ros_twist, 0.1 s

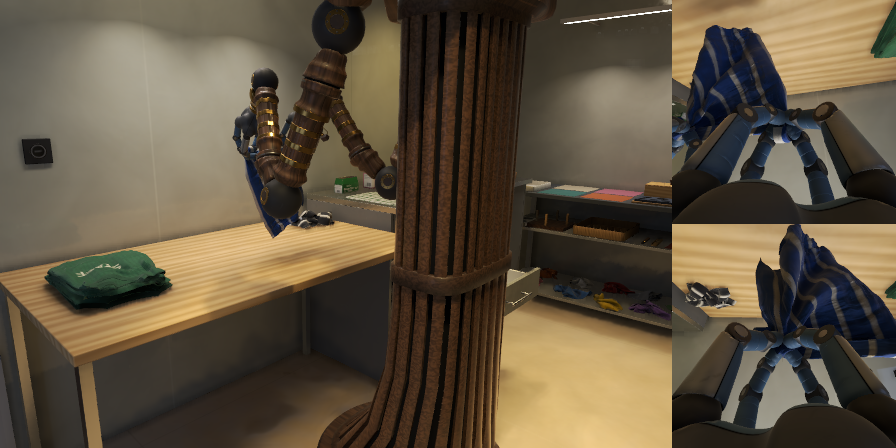R 613 -58 1191, 58 0 -82, 57 72 40, 9, tips 0 -16 174, 12 -1 172, -1 13 172, -13 -1 172. L 611 141 1190, 55 -15 -82, -38 83 -41, 2, tips 0 11 175, 9 1 173, 2 -10 174, -10 3 174. Base. Camera -752 1102 1319, 68 -70 -22, -71 -70 0

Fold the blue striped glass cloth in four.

right_twist: {linear: {x: 0.000, y: 0.000, z: 0.000}, angular: {x: 0.00, y: 0.00, z: 0.00}}
right_gripper: {position: 0.000}
right_thumb: {thumb_x: 0.000, thumb_y: 0.000, thumb_z: 0.000}
right_index: {index_x: 0.000, index_y: 0.000, index_z: 0.000}
right_middle: {middle_x: 0.000, middle_y: 0.000, middle_z: 0.000}
right_ring: {ring_x: 0.000, ring_y: 0.000, ring_z: 0.000}
left_twist: {linear: {x: 0.000, y: 0.000, z: 0.000}, angular: {x: 0.00, y: 0.00, z: 0.00}}
left_gripper: {position: 0.000}
left_thumb: {thumb_x: 0.000, thumb_y: 0.000, thumb_z: 0.000}
left_index: {index_x: 0.000, index_y: 0.000, index_z: 0.000}
left_middle: {middle_x: 0.000, middle_y: 0.000, middle_z: 0.000}
left_ring: {ring_x: 0.000, ring_y: 0.000, ring_z: 0.000}
cmd_vel: {linear: {x: 0.000, y: 0.000}, angular: {z: 0.00}}
